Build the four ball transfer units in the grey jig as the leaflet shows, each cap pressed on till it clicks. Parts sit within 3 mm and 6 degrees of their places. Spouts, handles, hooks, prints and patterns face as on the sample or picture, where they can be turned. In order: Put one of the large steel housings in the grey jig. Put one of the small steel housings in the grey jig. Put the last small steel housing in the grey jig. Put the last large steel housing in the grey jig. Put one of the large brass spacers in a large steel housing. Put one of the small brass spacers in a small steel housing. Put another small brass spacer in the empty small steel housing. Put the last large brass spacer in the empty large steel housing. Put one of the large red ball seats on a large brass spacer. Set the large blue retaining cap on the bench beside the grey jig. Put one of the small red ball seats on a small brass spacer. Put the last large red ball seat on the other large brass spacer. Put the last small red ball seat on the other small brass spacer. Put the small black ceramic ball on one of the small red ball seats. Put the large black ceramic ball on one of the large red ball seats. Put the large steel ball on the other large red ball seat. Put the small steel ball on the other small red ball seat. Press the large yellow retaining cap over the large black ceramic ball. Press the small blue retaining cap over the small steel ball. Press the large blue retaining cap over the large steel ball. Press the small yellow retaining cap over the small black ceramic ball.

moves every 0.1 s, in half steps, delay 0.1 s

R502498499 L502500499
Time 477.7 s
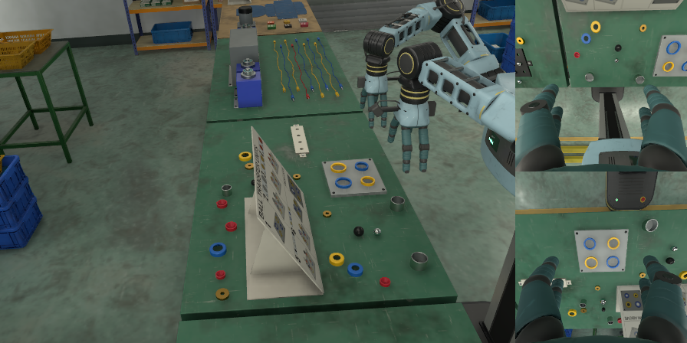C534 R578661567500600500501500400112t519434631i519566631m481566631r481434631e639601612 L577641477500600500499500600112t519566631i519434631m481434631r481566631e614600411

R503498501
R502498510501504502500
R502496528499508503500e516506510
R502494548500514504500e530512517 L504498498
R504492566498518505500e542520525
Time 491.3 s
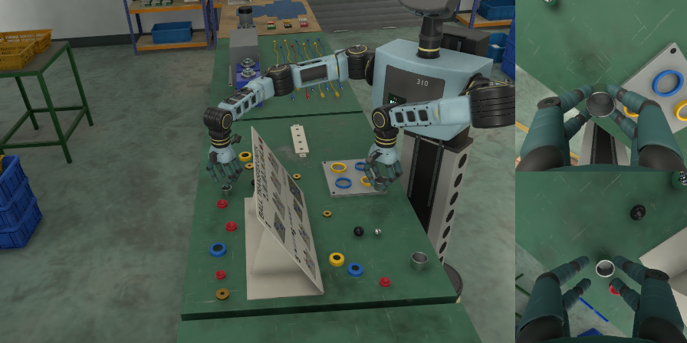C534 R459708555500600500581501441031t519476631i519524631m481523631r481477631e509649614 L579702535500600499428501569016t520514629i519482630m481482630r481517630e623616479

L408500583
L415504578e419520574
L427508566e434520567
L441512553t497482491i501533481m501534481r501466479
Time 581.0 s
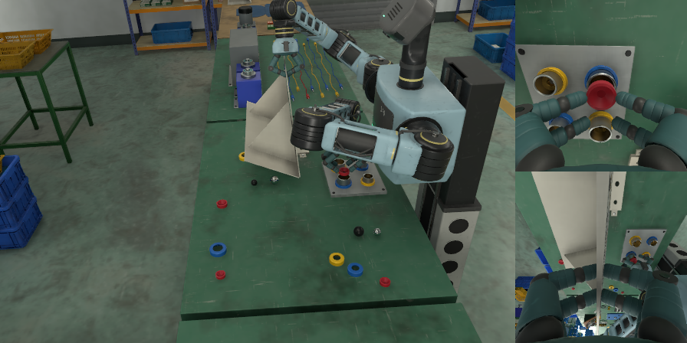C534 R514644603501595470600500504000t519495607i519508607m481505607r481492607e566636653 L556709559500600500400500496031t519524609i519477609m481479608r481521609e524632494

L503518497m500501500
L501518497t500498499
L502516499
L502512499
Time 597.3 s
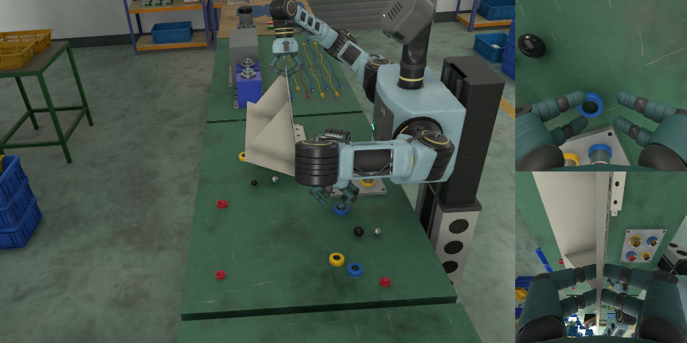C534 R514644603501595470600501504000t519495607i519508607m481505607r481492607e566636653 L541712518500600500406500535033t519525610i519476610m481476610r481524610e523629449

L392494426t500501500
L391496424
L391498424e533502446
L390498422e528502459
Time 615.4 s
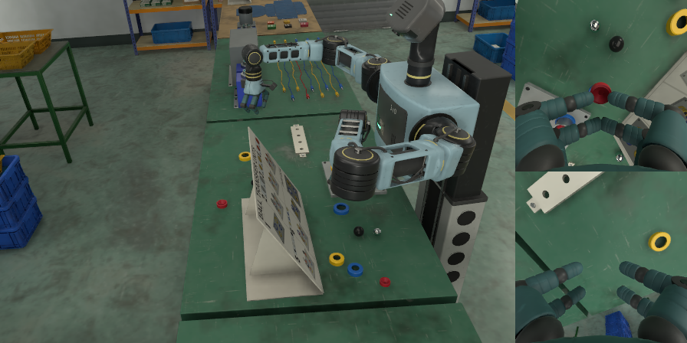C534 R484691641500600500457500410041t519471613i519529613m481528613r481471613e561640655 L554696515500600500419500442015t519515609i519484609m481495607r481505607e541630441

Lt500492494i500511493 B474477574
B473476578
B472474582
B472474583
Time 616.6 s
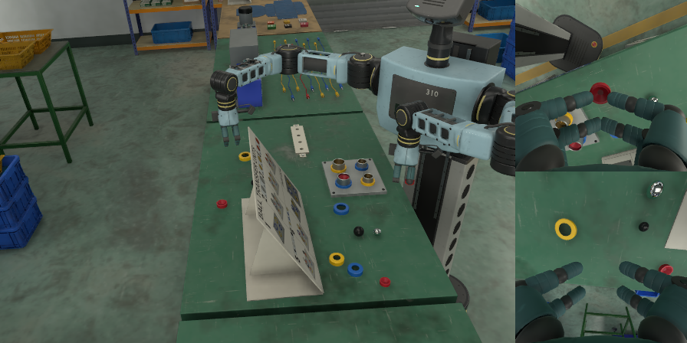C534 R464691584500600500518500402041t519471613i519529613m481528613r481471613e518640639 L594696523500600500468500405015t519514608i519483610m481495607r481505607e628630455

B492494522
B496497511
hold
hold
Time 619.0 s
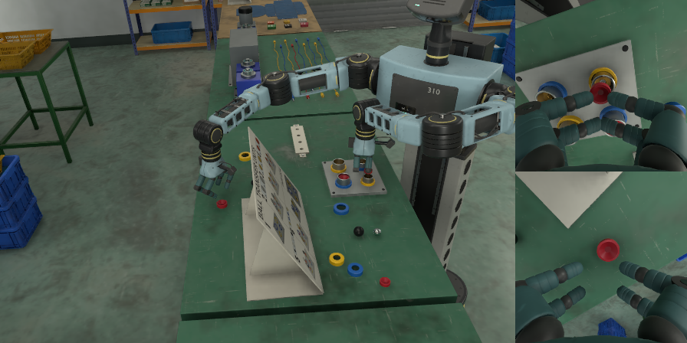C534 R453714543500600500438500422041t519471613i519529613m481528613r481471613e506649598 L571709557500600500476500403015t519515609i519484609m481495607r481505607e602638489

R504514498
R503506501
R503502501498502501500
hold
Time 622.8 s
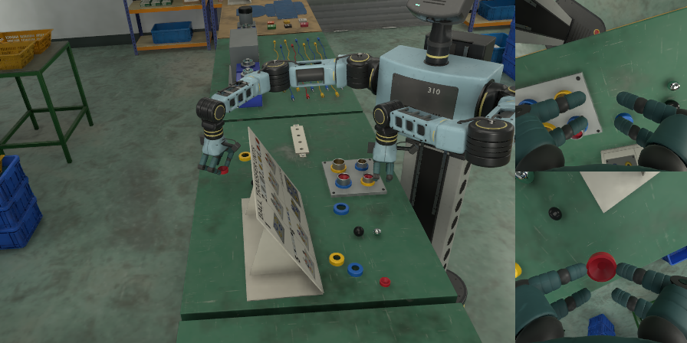C534 R455700558499600500452499412031t519477609i519524609m481521608r481479609e507644616 L582700531499600500477500403034t519525609i519475609m481475609r481525609e623632467

R619498560501476497500 L556500372
R636500533501476497500 L554500377499498498500
R642500513501476497500 L548500388
R644500499501476497500 L542500404
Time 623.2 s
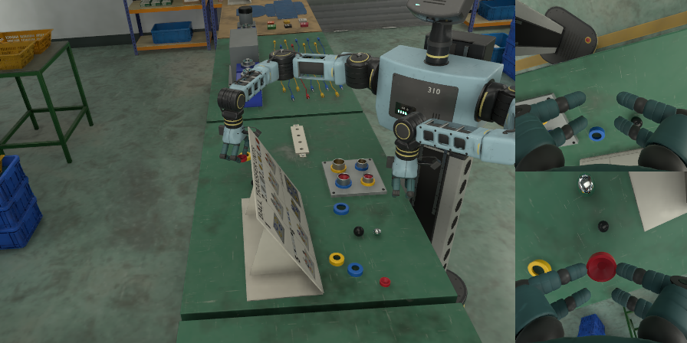C534 R472699570499600500465499406031t519477609i519524609m481521608r481479609e514642635 L590700509499600500478500403034t519525609i519475609m481475609r481525609e645633457

R641500491501476497500 L532500426
R636500489501476497500 L524500447
R622500489501476497500 L515500469
R605500490500476496500 L509500485
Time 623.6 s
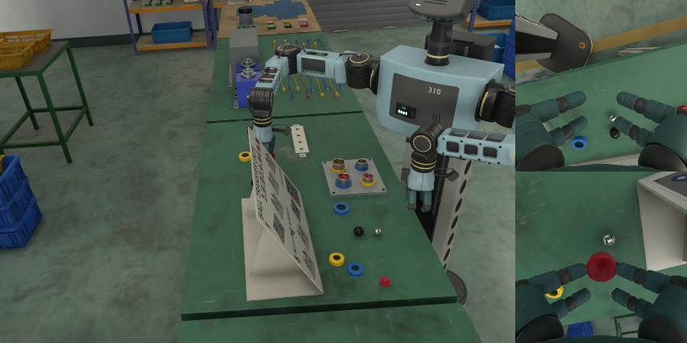C534 R495699569498600500478500402031t519477609i519524609m481521608r481479609e518641642 L596700496500600500478500402034t519525609i519475609m481475609r481525609e660634454

R582500492500478496500
R558502493501482497500
R536500497
R519500498499494498500
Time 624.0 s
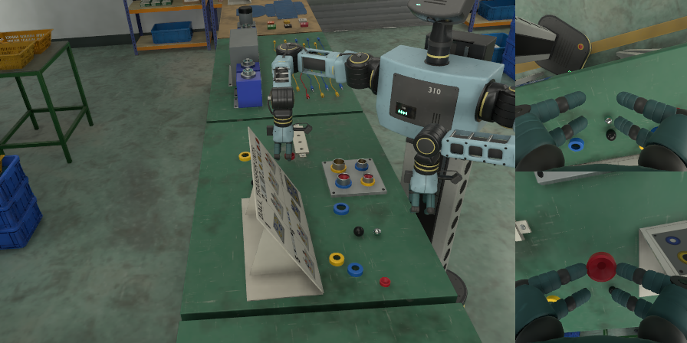C534 R509699567499600500491500400031t519477609i519524609m481521608r481479609e519641643 L597700494500600500478500402034t519525609i519475609m481475609r481525609e662634454

R509500500499498498500
hold
hold
hold
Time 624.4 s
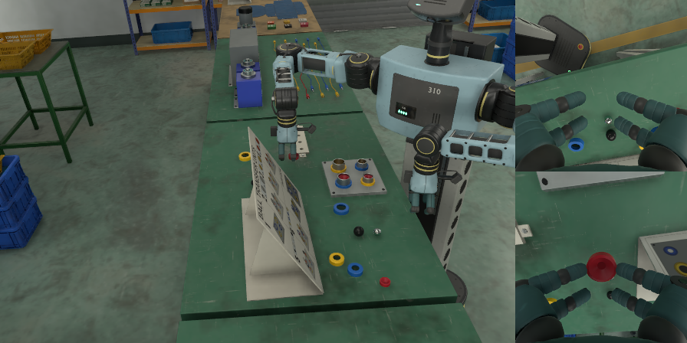C534 R511700567500600500493500400031t519477609i519524609m481521608r481479609e519641643 L597700494500600500478500402034t519525609i519475609m481475609r481525609e661634454

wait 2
B499499496
B495496483
B489493465
B483490448
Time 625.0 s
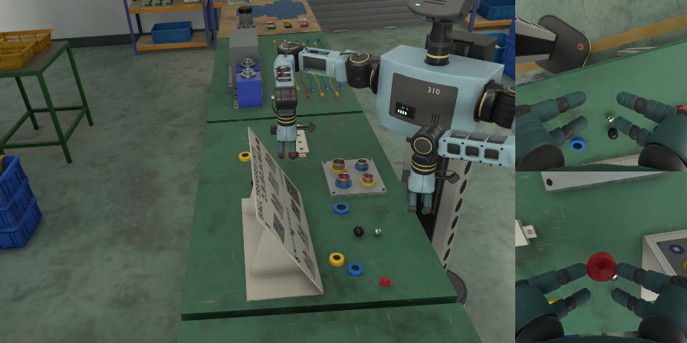C534 R511700572500600501490501400031t519477609i519524609m481521608r481479609e520641646 L594700495500600500475500403034t519525609i519475609m481475609r481525609e659634455

R501498508 B479488438
B478487434
B479487436
B482489444
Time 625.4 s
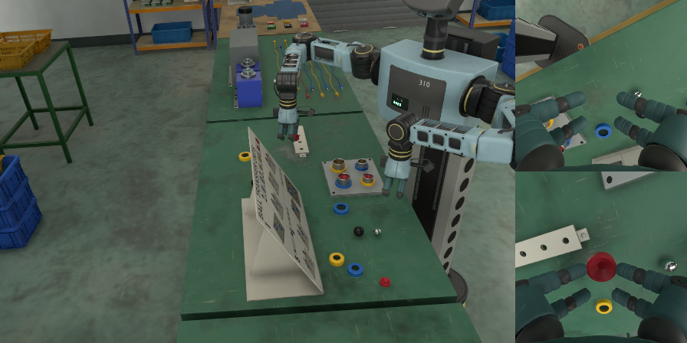C534 R515700603500600500473500404031t519477609i519524609m481521608r481479609e536641672 L583699514500600499459499409034t519525609i519475609m481475609r481525609e641634460

B487492458
B493495476
hold
hold
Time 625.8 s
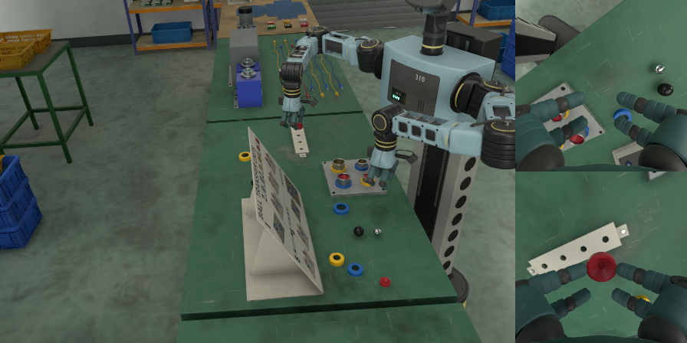C534 R520700621500600500463500407031t519477609i519524609m481521608r481479609e549641690 L578700524500600499449500414034t519525609i519475609m481475609r481525609e628634467

hold
hold
hold
R510500493 L500500491
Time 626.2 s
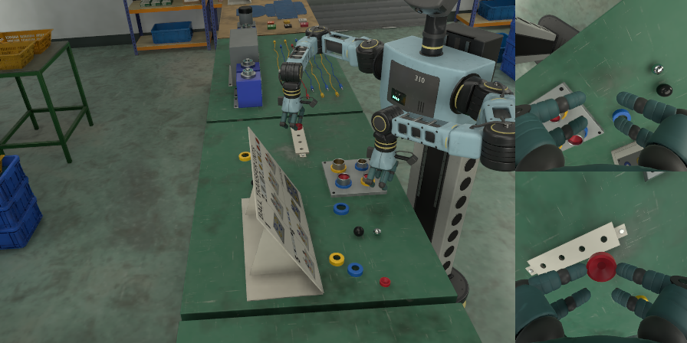C534 R519700620500600500463500407031t519477609i519524609m481521608r481479609e550641690 L578700524500600500450500414034t519525609i519475609m481475609r481525609e628634467

R516502482 L498502477
R529504463 L492506453
R542504448 L488508435500498500500
R556506431498498501500 L484512411
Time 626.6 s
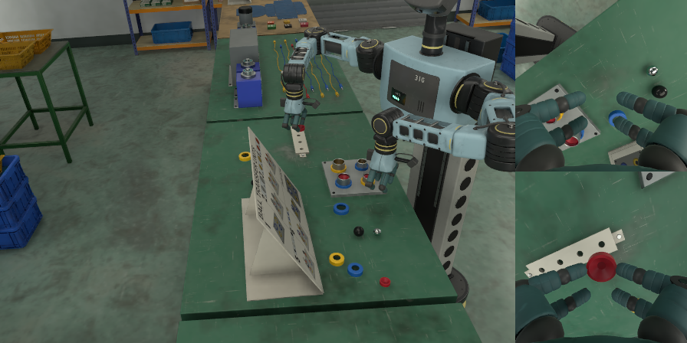C534 R522700616500600500463500407031t519477609i519524609m481521608r481479609e548641689 L577700519500600500450500414034t519525609i519475609m481475609r481525609e630634466

R567508419 L480514393
R572510412 L477516381
R573510410 L475518377500498500500
R573512410 L474518375
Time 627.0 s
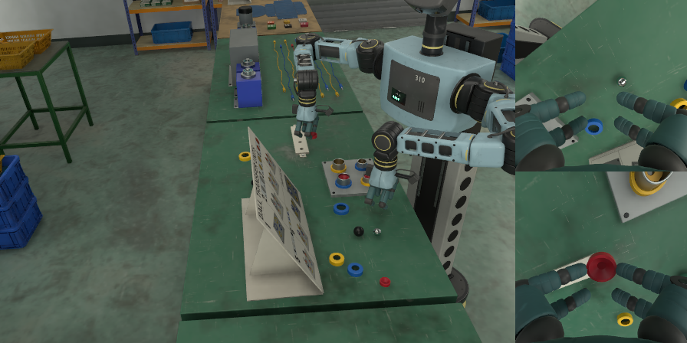C534 R532702603500600500464500407031t519477609i519524609m481521608r481479609e540645681 L573703502500600500450500413034t519525609i519475609m481475609r481525609e638636464

R573512410e439530400 L474516375498498501500
R572514412500498500500e444526391 L474516375
R569516419 L474518375
R557518432 L474520375498498501500
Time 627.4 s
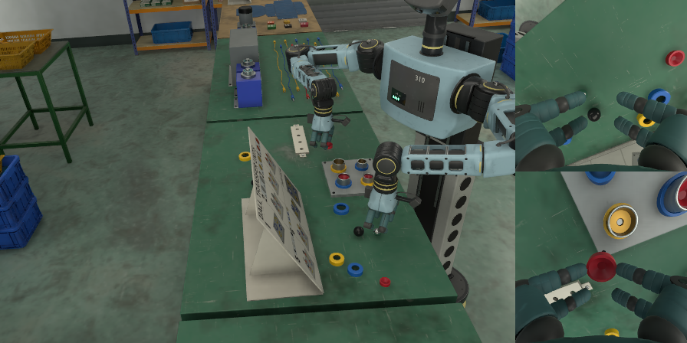C534 R544704588500600501464500407031t519477609i519524609m481521608r481479609e529650665 L569706481500600501451501413034t519525609i519475609m481475609r481525609e642638463

R544520447 L475524377
R528518470 L476526388
R516516486 L479530400496498502500e469510503
R505512498 L482534422e471506504
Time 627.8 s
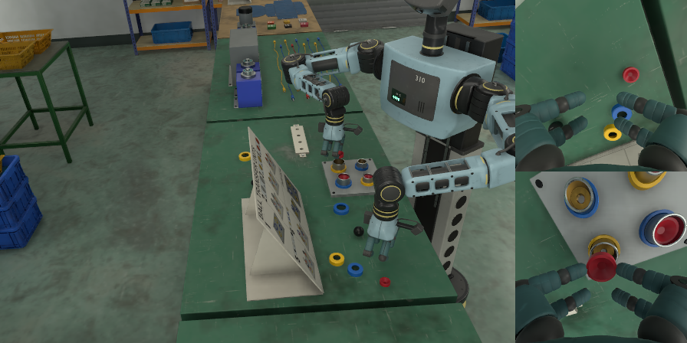C534 R551707579500600501465501406031t519477609i519524609m481521608r481479609e525654651 L564710461501600501452501412034t519525609i519475609m481475609r481525609e640640464

L489536446
R501504502 L493532470
L497524488499498503500
L499514498
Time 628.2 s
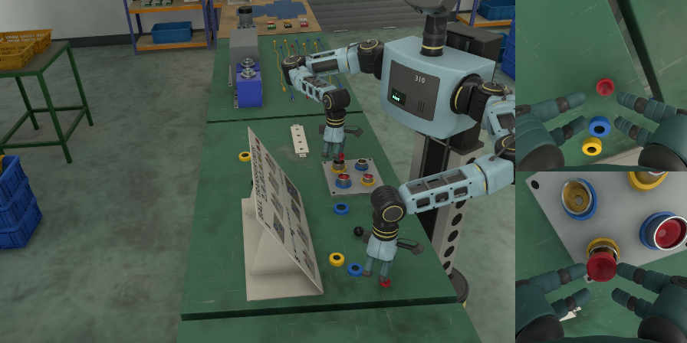C534 R551709579500600500465500406031t519477609i519524609m481521608r481479609e525655651 L562716452500600500453500412034t519525609i519475609m481475609r481525609e636641464

hold
L501502502
hold
hold
hold
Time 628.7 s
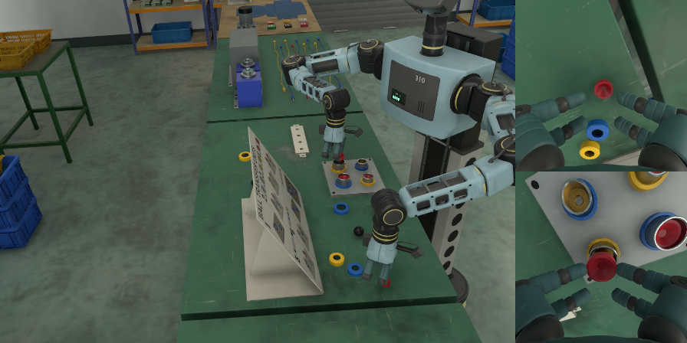C534 R551709579500600500465500406031t519477609i519524609m481521608r481479609e525655651 L562718452499600500453500412034t519525609i519475609m481475609r481525609e636642464

hold
hold
R500500504 L500498504
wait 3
R501500502
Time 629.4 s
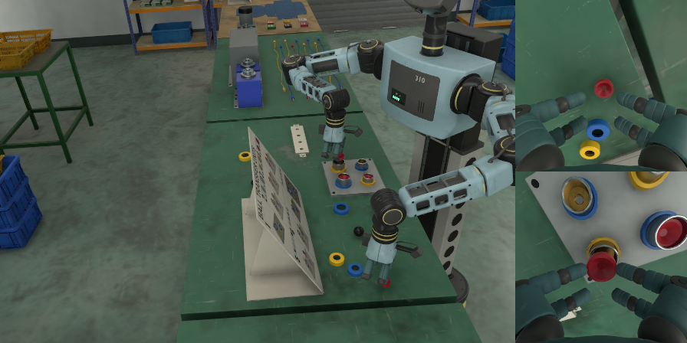C534 R551709579500600500465500406031t519477609i519524609m481521608r481479609e525655651 L562718452499600500453500412034t519525609i519475609m481475609r481525609e635642464

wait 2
R502506499 L500500500499500498500
R500514496 L499502498
R500518496 L498506496
R501518497 L498512496
R501516502 L499516498
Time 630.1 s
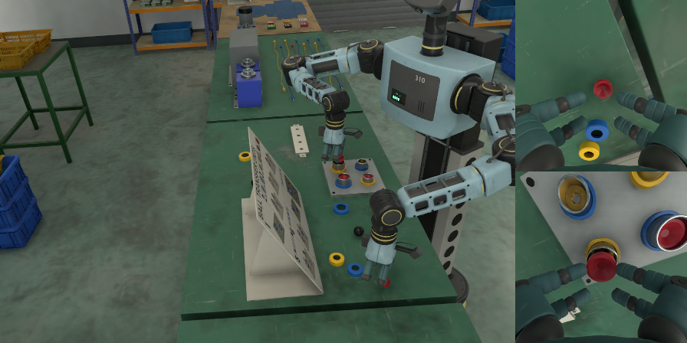C534 R551711579500600500465500406031t519477609i519524609m481521608r481479609e525656650 L562718451500600500453500412034t519525609i519475609m481475609r481525609e635642465

R501512502 L501518502t500495500i500505500m500505500r500495500
L501514502
R501502502i500499500 L501510502t500495500i500505500m500505500r500495500
Rt500501500 Lt500495500i500505500m500505500r500495500
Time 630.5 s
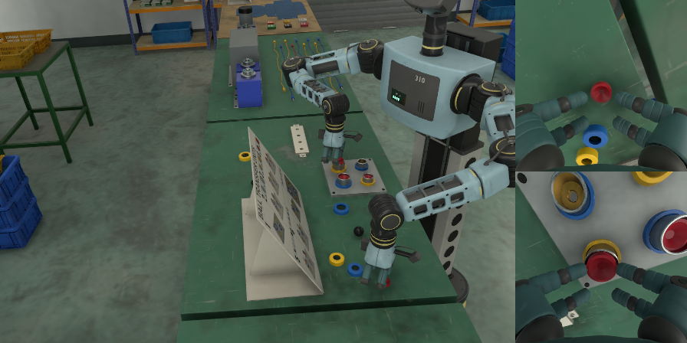C534 R551713579500600500465500406031t519477609i519524609m481521608r481479609e525657650 L561721451500600500453500412027t519521609i519478609m481478609r481522609e634643465

Rt500499500i500501500m500501500r500499500 L501502502t500495500i500505500m500505500r500495500
Rt500497500i500502501m500503500r500497500 Lt500495500i500505500m500505500r500495500
Rt500496502i500503503m500504502r500496502 Lt500495500i500505500m500505500r500495500
Rt500495504i500505505m500506504r500494504 Lt500501500i500499500m500505500r500495500
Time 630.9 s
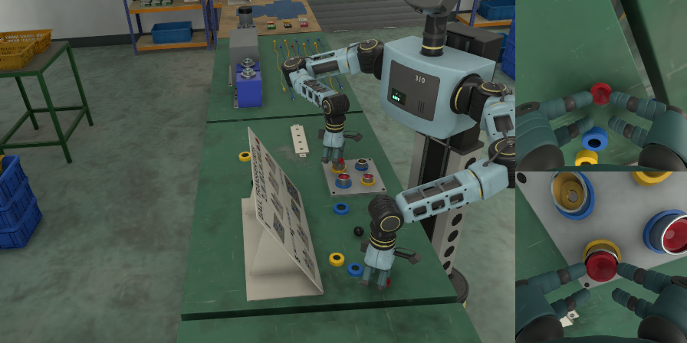C534 R551713579500600500465500406033t519476610i519525610m481522608r481478609e525657650 L561722451500600500453500412017t519516609i519483609m481484609r481516609e633644465

Rt500497503i500505505 Lt500501500i500499500m500505500r500495500
Rt500499501i500504503 Lm500505500r500495500
Ri500501500 Lm500505500r500495500
Ri500498498 Lm500505500r500495500
